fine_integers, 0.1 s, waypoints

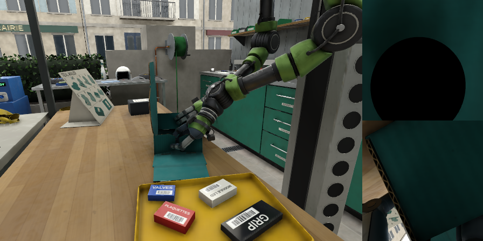R 464 -119 48, 87 18 -46, 0 93 37, 28, tips 0 -23 143, 12 25 145, -12 19 145. L 489 101 26, 73 -18 -65, 1 96 -26, 0, tips 0 2 142, 12 -12 148, -12 -10 147. Base. Camera 491 754 316, -5 -96 -29, -100 6 -2
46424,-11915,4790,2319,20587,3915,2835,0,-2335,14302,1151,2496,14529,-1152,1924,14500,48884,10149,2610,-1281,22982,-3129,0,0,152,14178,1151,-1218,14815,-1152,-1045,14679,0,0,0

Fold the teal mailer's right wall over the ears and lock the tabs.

46950,-11626,3503,1117,22300,2343,1233,0,-1530,14149,1152,2401,14430,-1151,1463,14402,48640,10292,1510,-1146,22736,-3082,68,0,-1354,13370,1152,998,13771,-1152,704,13858,0,-17,-6
